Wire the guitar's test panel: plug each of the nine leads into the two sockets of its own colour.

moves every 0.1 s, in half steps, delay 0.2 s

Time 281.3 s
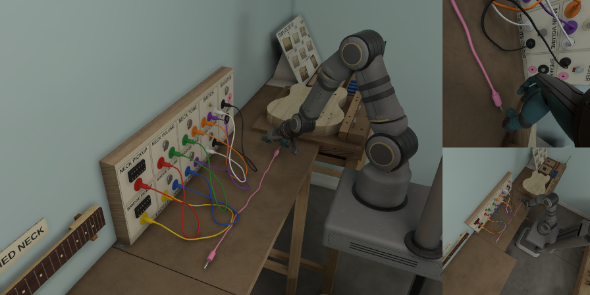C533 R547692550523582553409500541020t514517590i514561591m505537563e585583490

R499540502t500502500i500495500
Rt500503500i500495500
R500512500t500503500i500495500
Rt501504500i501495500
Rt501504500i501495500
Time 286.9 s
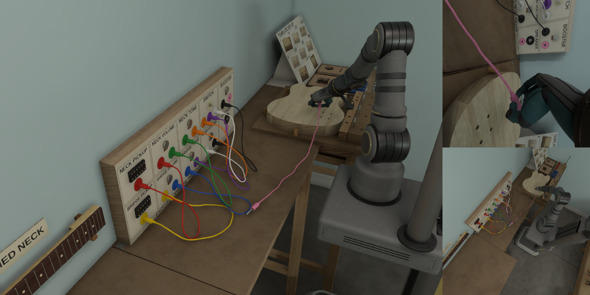C533 R588668581514580558402504518003t515527590i515548591m505538553e605577492

R494458510521462496500t502515493i504483489
R488450519519458495500
R474454526518456492500
R444470534514456491500
R414488537511454489500
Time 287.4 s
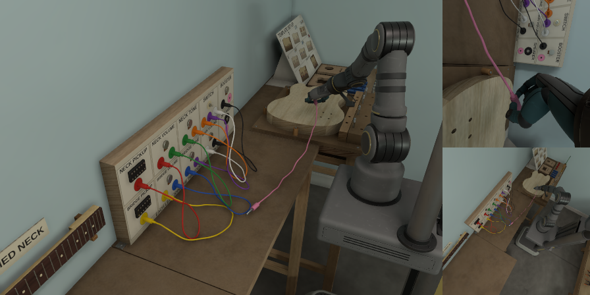C533 R585662583503573569400505499003t515527590i515547592m505538553e606577491

R390508538509456488500
R376522537507456488500
R369532532505458487500
R367540527503460486500
R367548516503458486500
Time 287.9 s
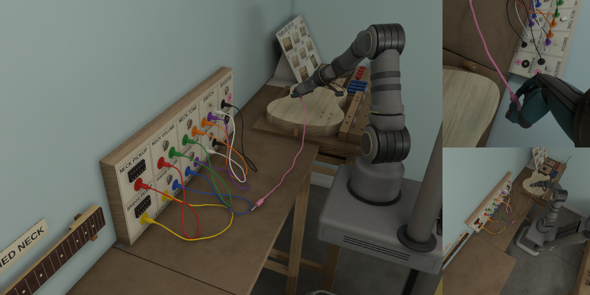C533 R565661591484567572407515466003t514527590i515547592m505538553e601583503

R369554504502458484500
R379560484503456482500
R391564465502456479500
R408568444501456477500e454534518
R423570428500458474500
